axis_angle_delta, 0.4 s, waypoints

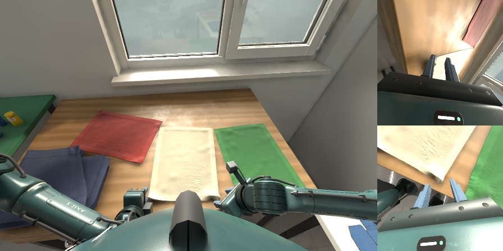R 311 -113 804, 32 29 -90, 67 -75 0, 48. L 323 147 796, 72 1 -69, 69 1 72, 24. Base. Head 0 46. Camera 110 0 1349, 70 0 -72, 0 -100 0

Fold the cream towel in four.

right position: -0.2 -1.6 3.7; rotation: -0.15 0.23 -0.96 7.6; gripper: 5.3
left position: 0.5 2.9 1.5; rotation: 0.56 0.34 -0.75 12.3; gripper: 3.1
base: 0.0 0.0 0.0
